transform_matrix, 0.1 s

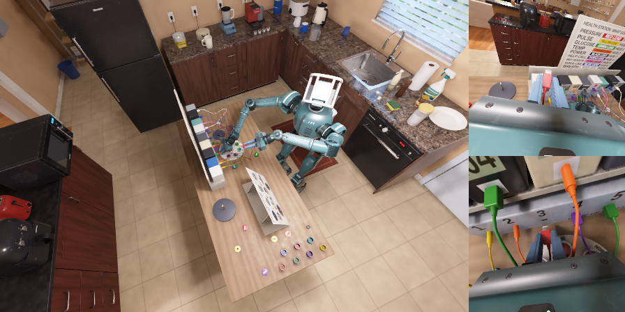R 677 -331 58, 65 -15 -74, -22 -98 1, 17. L 619 -25 450, 83 -45 -33, -48 -88 1, 17. Base. Camera 1034 589 1508, -25 -48 -84, -82 56 -8
right matrix: 0.727 -0.221 0.651 0.677 -0.161 -0.975 -0.151 -0.331 0.668 0.005 -0.744 0.058; gripper: 0.017
left matrix: 0.292 -0.479 0.828 0.619 -0.152 -0.878 -0.454 -0.025 0.944 0.007 -0.329 0.450; gripper: 0.017
base: 0.000 0.000 0.000

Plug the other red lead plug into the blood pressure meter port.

right matrix: 0.726 -0.221 0.651 0.678 -0.160 -0.975 -0.153 -0.332 0.669 0.007 -0.743 0.055; gripper: 0.000
left gripper: 0.000
